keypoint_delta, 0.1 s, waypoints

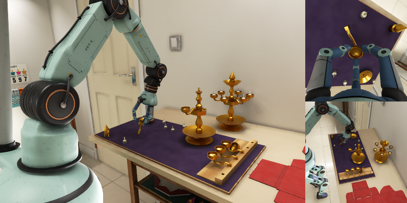R -69 337 933, -32 94 -7, -58 -13 80, 31, tips 0 -24 146, 19 11 145, -21 12 146. Base. Camera 418, -1 25 97, 100 6 0

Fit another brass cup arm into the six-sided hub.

R474486494544507523559518501t500513495i486491493m516490493 B500500500
